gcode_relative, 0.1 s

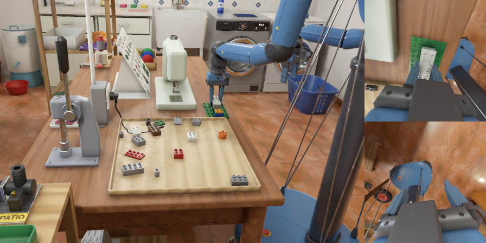R 253 -222 881, 0 0 -100, 0 -100 0, 94. L 436 114 812, 1 0 -100, -70 -71 0, 31. Base. Camera -331 1268 1353, 58 -69 -43, -76 -65 4

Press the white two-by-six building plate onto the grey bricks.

T2 G91 G1 X0.0 Y0.0 Z0.0 A0.0 B0.0 C0.0 S41.0
